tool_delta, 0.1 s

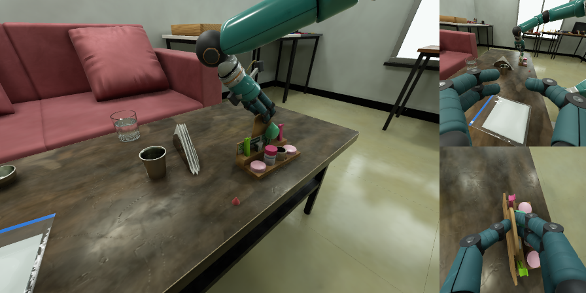R 129 212 511, 62 75 23, 51 -17 -84, 0, tips 0 -9 144, 12 7 146, -12 6 146. L -462 73 45, 70 6 71, 71 -4 -70, 34, tips 0 26 130, 12 -25 131, -12 -25 130. Base. Head -39 32. Camera 340, 0 52 85, 100 0 0

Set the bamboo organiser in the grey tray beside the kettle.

R504501494492500499500t500524486i500481491m500480489 L500500500500500500501t500500500i500500500m500500500 B500500500
